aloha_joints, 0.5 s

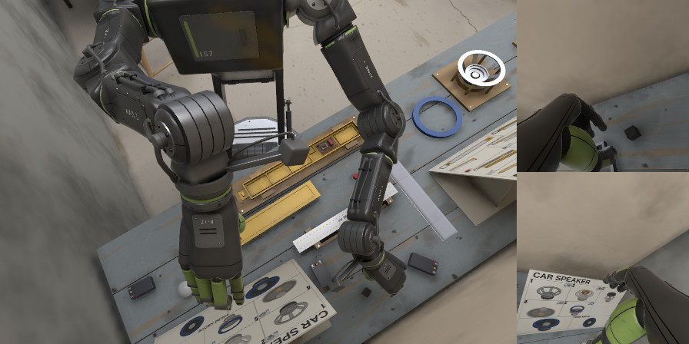R joints 113 -10 -69 36 64 -92 44, 610 60 462, -1 0 -100, 100 0 -1, 96, tips 15 -12 123, 21 106 124, 4 106 125, -13 107 122, -28 104 102. L joints 51 31 -43 68 15 -87 71, 622 354 59, -2 1 -100, -62 -78 0, 15, tips 15 -26 124, 15 -68 125, 6 -43 74, -10 -40 66, -21 -39 59. Torso joints 458. Base. Camera 675 134 951, -37 -8 -93, 1 100 -8
[0.897, 0.536, -0.758, 1.193, 0.265, -1.511, 1.244, 0.16, 0.015, -0.026, 0.124, 0.015, -0.068, 0.125, 0.006, -0.043, 0.074, -0.010, -0.040, 0.066, -0.021, -0.039, 0.059, 1.974, -0.175, -1.212, 0.631, 1.109, -1.605, 0.760, 1.00, 0.015, -0.012, 0.123, 0.021, 0.106, 0.124, 0.004, 0.106, 0.125, -0.013, 0.107, 0.122, -0.028, 0.104, 0.102, 0.458, 0.000, 0.000, 0.000]

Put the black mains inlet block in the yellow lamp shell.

[0.874, 0.560, -0.751, 1.226, 0.288, -1.432, 1.307, 0.16, 0.015, -0.026, 0.125, 0.015, -0.068, 0.126, 0.006, -0.043, 0.075, -0.010, -0.040, 0.066, -0.021, -0.039, 0.059, 1.976, -0.177, -1.211, 0.627, 1.110, -1.605, 0.757, 1.00, 0.015, -0.012, 0.123, 0.021, 0.106, 0.124, 0.004, 0.106, 0.125, -0.013, 0.107, 0.122, -0.028, 0.104, 0.102, 0.457, 0.000, 0.000, 0.000]
